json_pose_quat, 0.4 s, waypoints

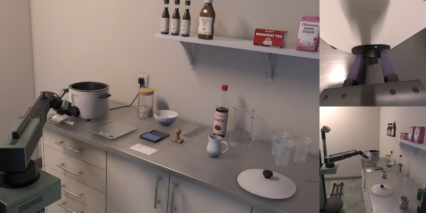R 710 437 53, 77 -23 -59, 3 -91 40, 32. Base. Camera -626 -1085 737, 79 53 -30, 57 -82 5
{"arm": {"position": [0.710, 0.437, 0.053], "rotation": [0.180, 0.886, 0.102, 0.414], "gripper": 0.032}, "base": [0.000, 0.000, 0.000]}

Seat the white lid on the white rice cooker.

{"arm": {"rotation": [0.176, 0.888, 0.101, 0.413], "gripper": 0.047}}
